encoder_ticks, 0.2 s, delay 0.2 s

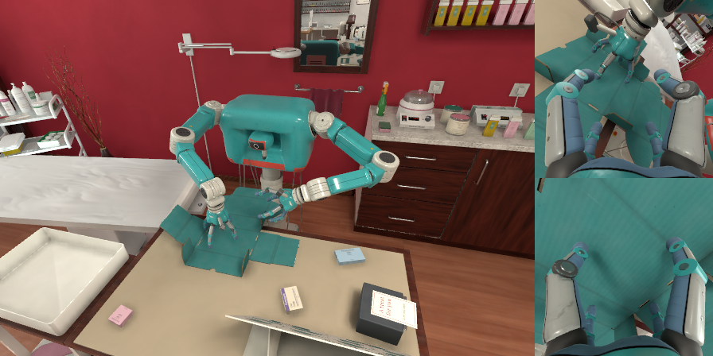R joints 93 19 -92 60 -79 75 -28, 532 -33 42, -1 -1 -100, -7 -100 1, 121, tips 0 -67 124, 74 0 121, 0 68 123, -72 0 122. L joints 50 66 -50 110 -59 39 -59, 462 134 154, 15 -88 -46, -8 -47 88, 104, tips 0 59 123, 58 0 124, 0 -58 124, -58 0 123. Torso joints 398. Base. Camera 1202 424 817, -78 -29 -56, -32 94 -4
3107,2260,999,2732,1150,2897,1728,121,0,-67,124,74,0,121,0,68,123,-72,0,122,2622,2796,1474,3298,1374,2493,1372,104,0,59,123,58,0,124,0,-58,124,-58,0,123,398,0,0,2048

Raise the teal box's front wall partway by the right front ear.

3135,2273,971,2813,1168,2870,1985,126,0,-70,123,70,0,123,0,69,123,-70,0,123,2589,2648,1609,3073,1503,2646,1045,105,0,60,123,59,0,123,0,-59,123,-60,0,123,397,0,0,2048
